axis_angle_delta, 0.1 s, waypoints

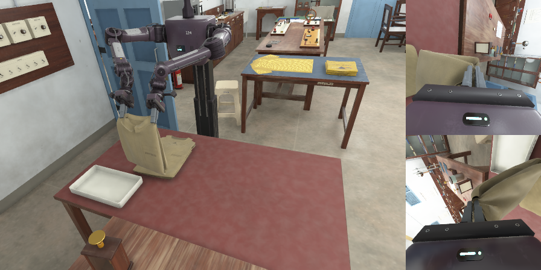R 724 -88 376, 78 30 -55, -58 -1 -82, 4. L 720 92 374, 79 24 -56, 57 1 82, 6. Base. Camera 1526 725 932, -75 -36 -55, -39 92 -7

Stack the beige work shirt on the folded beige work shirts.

right position: 1.0 1.1 -1.5; rotation: 0.03 -0.27 0.96 1.6; gripper: 0.0
left position: 0.5 1.0 -1.4; rotation: -0.13 0.05 -0.99 2.1; gripper: 0.4
base: 0.0 0.0 0.0
